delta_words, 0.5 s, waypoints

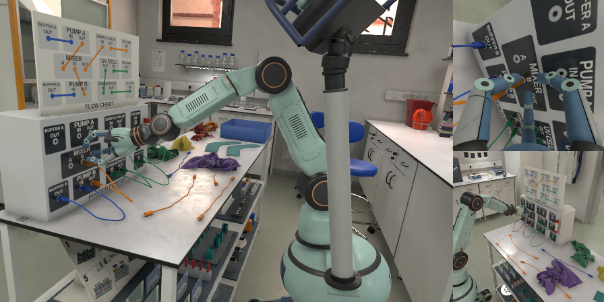R -399 272 889, -92 40 6, -21 -61 76, 32, tips 0 -24 146, 21 12 146, -21 12 147. Base. Camera 455, 2 25 97, 100 -8 0

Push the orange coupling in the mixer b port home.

R left 4 down 32 away 6 tipnear 3 cw 15 tipleft 10m500500500 B500500500
